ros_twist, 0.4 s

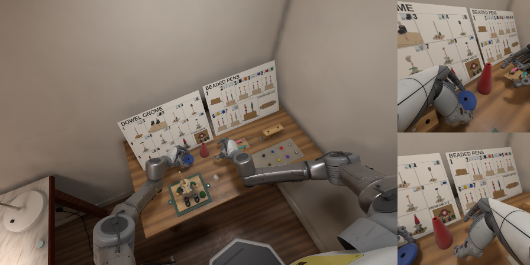R 617 -228 79, 51 40 -77, 62 -79 0, 42, tips 12 11 134, 16 91 135, 7 47 81, -11 44 72. L 677 -84 53, -26 -45 -85, -87 50 0, 34, tips 13 -15 134, 16 -82 135, 7 -48 68, -11 -46 60. Camera 239 44 983, 48 -24 -84, -56 -82 -9

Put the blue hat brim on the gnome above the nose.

right_twist: {linear: {x: 0.000, y: 0.000, z: 0.000}, angular: {x: 0.00, y: 0.00, z: 0.00}}
right_gripper: {position: 0.043}
right_thumb: {thumb_x: 0.000, thumb_y: 0.000, thumb_z: 0.000}
right_index: {index_x: 0.000, index_y: 0.000, index_z: 0.000}
right_middle: {middle_x: 0.000, middle_y: 0.000, middle_z: 0.000}
right_ring: {ring_x: 0.000, ring_y: 0.000, ring_z: 0.000}
left_twist: {linear: {x: -0.001, y: 0.156, z: 0.159}, angular: {x: -0.01, y: -0.02, z: 0.49}}
left_gripper: {position: 0.019}
left_thumb: {thumb_x: 0.000, thumb_y: 0.000, thumb_z: 0.002}
left_index: {index_x: 0.000, index_y: 0.000, index_z: 0.000}
left_middle: {middle_x: 0.000, middle_y: 0.000, middle_z: 0.000}
left_ring: {ring_x: 0.000, ring_y: 0.000, ring_z: 0.000}
